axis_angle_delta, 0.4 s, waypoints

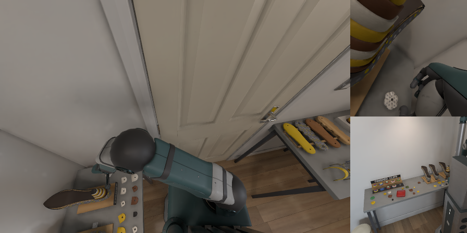R 178 590 44, 11 2 -99, 7 100 3, 26, tips 16 18 107, 16 76 108, 7 43 74. Base. Camera 15 175 802, 61 1 -79, 1 -100 0

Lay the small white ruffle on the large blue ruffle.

position: -0.5 0.2 -4.7; rotation: 0.48 -0.07 0.87 0.6; gripper: 2.7; thumb: 0.0 0.0 0.0; index: 0.0 0.0 0.0; middle: 0.0 0.0 -0.1
base: 0.0 0.0 0.0
